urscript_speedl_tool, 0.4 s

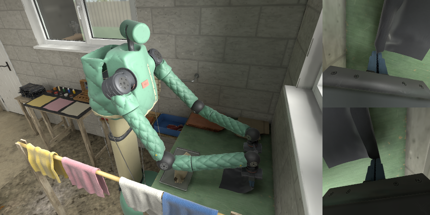R 496 1070 778, 16 99 -6, 91 -17 -37, 2. L 581 1070 983, 16 99 -6, -91 17 38, 2. Base. Camera 1974, -3 53 85, 100 6 0

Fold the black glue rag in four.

speedl(in_tool([0.000, -0.046, -0.047, 0.02, 0.01, 0.00]), a=5) # right
rq_move(248) # right
speedl(in_tool([0.000, 0.047, -0.049, 0.00, 0.00, 0.00]), a=5) # left
rq_move(245) # left
set_base([0.000, 0.000, 0.000])
